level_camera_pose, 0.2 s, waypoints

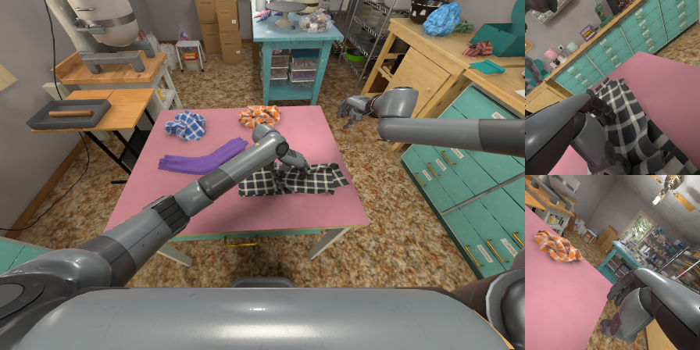R 312 424 561, -3 97 25, -17 -25 95, 35, tips 17 21 123, 26 72 125, 6 73 125, -15 73 121. L 118 568 402, 1 100 -1, -100 1 -7, 69, tips 16 -1 123, 27 -86 125, 6 -87 124, -16 -86 121. Base. Head 0 54. Camera 701, 0 81 58, 100 0 0
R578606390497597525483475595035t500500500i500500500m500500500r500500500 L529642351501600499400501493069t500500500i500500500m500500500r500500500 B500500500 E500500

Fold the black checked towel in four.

Rt500501500i500499500 L529642351501600498400501492039t501487501i500508500m500506500r500508500
